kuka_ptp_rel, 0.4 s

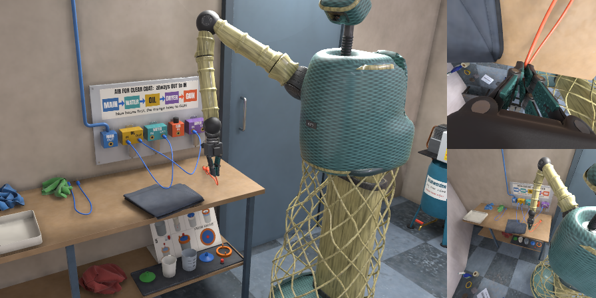R joints 134 41 -13 134 62 10 -3, 428 -390 932, 2 18 -98, -99 13 0, 5. Torso joints 824. Base. Camera 1381 1186 1774, -50 -79 -36, -85 53 3

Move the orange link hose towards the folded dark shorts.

PTP_REL {A1 -11.19, A2 8.12, A3 11.60, A4 -3.88, A5 -5.68, A6 8.68, A7 5.23}
GRIP(0.0)
